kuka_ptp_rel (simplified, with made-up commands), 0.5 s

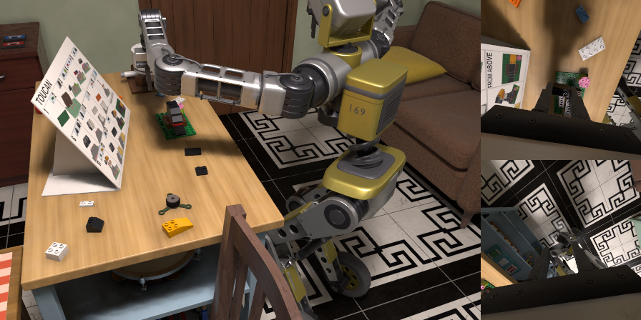R joints 121 77 -81 127 -58 116 -72, 270 -300 1026, 0 0 -100, -76 -65 0, 42. L joints 98 37 -87 72 -87 99 -2, 542 236 930, 1 0 -100, -61 -79 -1, 31. Torso joints 297. Base. Camera -429 1032 1509, 51 -64 -57, -78 -63 2

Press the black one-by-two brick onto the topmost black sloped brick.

R: PTP_REL {A1 -0.01, A2 -0.04, A3 -0.01, A4 -0.08, A5 -0.01, A6 0.02, A7 -0.03}
L: PTP_REL {A1 0.32, A2 13.30, A3 -0.25, A4 24.08, A5 2.50, A6 -0.84, A7 18.00}
L: GRIP(18.6)
